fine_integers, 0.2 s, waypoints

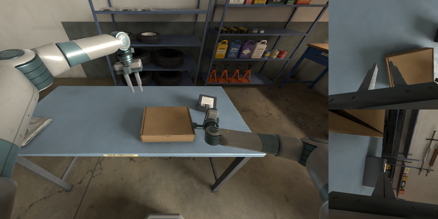R 720 -273 80, 97 -19 -15, 14 -5 99, 0. L 738 161 192, 0 -14 -99, 0 -99 14, 40. Base. Head 0 42. Camera 139 0 582, 74 0 -67, 0 -100 0
71952,-27279,8014,14308,11521,10177,16,73774,16130,19235,30004,-46,17,4000,0,0,0,12,7334

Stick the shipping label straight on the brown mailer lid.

71962,-27322,8451,14344,11596,10128,0,73790,16089,19243,30018,-130,40,4000,-4,42,1,16,7336
